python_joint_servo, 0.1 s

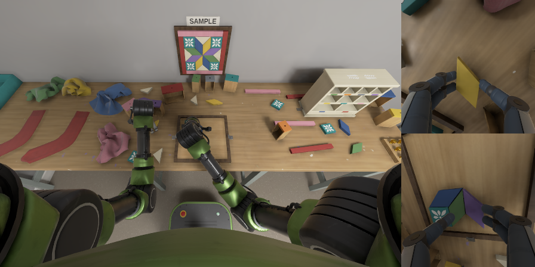R joints -42 5 114 -34 -78 -142, 488 37 62, 22 -1 -97, -97 3 -22, 48, tips 0 -33 145, 12 32 146, -12 33 146. L joints 1 8 110 -21 -83 -151, 553 272 39, 0 0 -100, 83 56 0, 37, tips 0 27 145, 12 -27 147, -12 -27 146. Torso joints 598. Base. Head 0 60. Camera 100 1 747, 50 0 -87, 0 -100 0
right.servo_j([-0.736, 0.088, 1.995, -0.598, -1.361, -2.478])
right.gripper.move(0.048)
right.move_thumb(0.000, -0.033, 0.145)
right.move_index(0.012, 0.032, 0.146)
right.move_middle(-0.012, 0.033, 0.146)
left.servo_j([0.024, 0.148, 1.916, -0.359, -1.454, -2.640])
left.gripper.move(0.037)
left.move_thumb(0.000, 0.027, 0.145)
left.move_index(0.012, -0.027, 0.147)
left.move_middle(-0.012, -0.027, 0.146)
torso.move(0.598)
base.move(0.000, 0.000, 0.000)
head.move(0.000, 1.046)

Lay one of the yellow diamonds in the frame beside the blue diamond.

right.servo_j([-0.590, 0.092, 2.034, -0.536, -1.386, -2.527])
left.servo_j([-0.036, 0.161, 1.952, -0.409, -1.510, -2.601])
left.gripper.move(0.022)
left.move_thumb(0.000, 0.018, 0.143)
left.move_index(0.012, -0.018, 0.145)
left.move_middle(-0.012, -0.020, 0.145)
head.move(0.003, 1.046)
